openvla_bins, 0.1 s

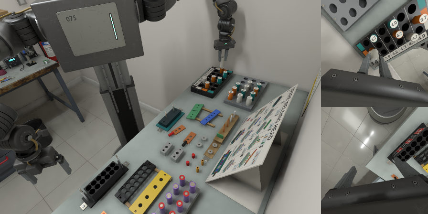R -391 245 670, 11 76 64, 96 -25 12, 110. L 390 -303 1176, 12 76 64, -99 11 4, 25. Base. Camera 713, -12 -76 -64

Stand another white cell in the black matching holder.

128 128 128 128 128 128 255 125 130 140 128 126 126 0 128 128 128
